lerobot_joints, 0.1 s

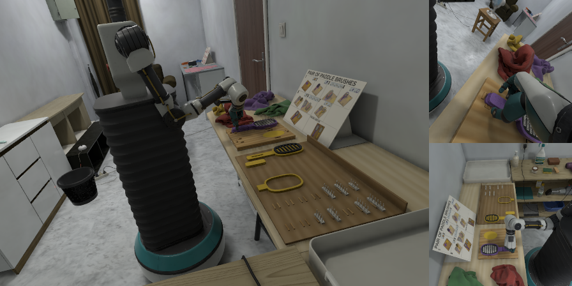R joints 11 -3 101 33 -99 -70, 421 -116 56, 4 -1 -100, 20 98 0, 24, tips 15 20 124, 16 74 125, 6 44 73, -10 40 65, -21 39 59. Torso joints 413. Base. Camera -50 -1197 525, 27 86 -42, 92 -36 -14
{"j1.pos": 10.8, "j2.pos": -2.6, "j3.pos": 100.7, "j4.pos": 33.4, "j5.pos": -98.8, "j6.pos": -70.0, "grip.pos": 25, "thumb_x.pos": 15.4, "thumb_y.pos": 19.8, "thumb_z.pos": 124.4, "index_x.pos": 15.6, "index_y.pos": 74.4, "index_z.pos": 125.2, "middle_x.pos": 6.2, "middle_y.pos": 43.5, "middle_z.pos": 73.5, "ring_x.pos": -9.7, "ring_y.pos": 40.3, "ring_z.pos": 65.2, "little_x.pos": -21.2, "little_y.pos": 38.8, "little_z.pos": 58.7, "t1.pos": 413.2, "forward.pos": 0.0, "left.pos": 0.0, "turn_left.pos": 0.0}

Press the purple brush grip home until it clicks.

{"j1.pos": 11.2, "j2.pos": -2.6, "j3.pos": 101.2, "j4.pos": 33.4, "j5.pos": -99.7, "j6.pos": -69.5, "grip.pos": 19, "thumb_x.pos": 15.3, "thumb_y.pos": 24.6, "thumb_z.pos": 124.4, "index_x.pos": 15.6, "index_y.pos": 71.1, "index_z.pos": 125.2, "middle_x.pos": 6.2, "middle_y.pos": 43.5, "middle_z.pos": 74.5, "ring_x.pos": -9.7, "ring_y.pos": 40.2, "ring_z.pos": 65.6, "little_x.pos": -20.8, "little_y.pos": 39.2, "little_z.pos": 59.8, "t1.pos": 413.2, "forward.pos": 0.0, "left.pos": -0.1, "turn_left.pos": 0.0}
